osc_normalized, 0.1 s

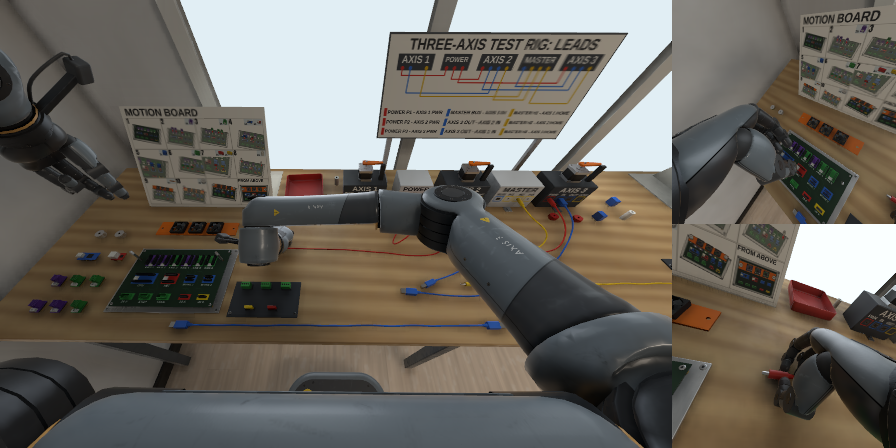R 472 186 0, 2 25 -97, 95 -30 -6, 0, tips 18 34 107, 25 56 108, 6 44 73, -13 40 65. L 421 401 283, -2 -25 -97, -41 -88 23, 20, tips 16 -28 124, 25 -65 124, 6 -65 124, -13 -41 66. Base. Camera 126 1 559, 62 0 -78, 1 -100 0

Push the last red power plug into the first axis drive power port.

[0.001, -0.003, 0.070, -0.001, 0.000, -0.008, 1.00, -0.001, -0.008, 0.004, 0.003, 0.005, 0.007, 0.000, 0.000, -0.011, 0.000, 0.000, -0.010, 0.000, 0.000, 0.000, 0.000, 0.000, 0.000, 0.59, 0.000, 0.000, 0.000, 0.000, 0.000, 0.000, 0.000, 0.000, 0.000, 0.000, 0.000, 0.000, 0.000, 0.000, 0.000]
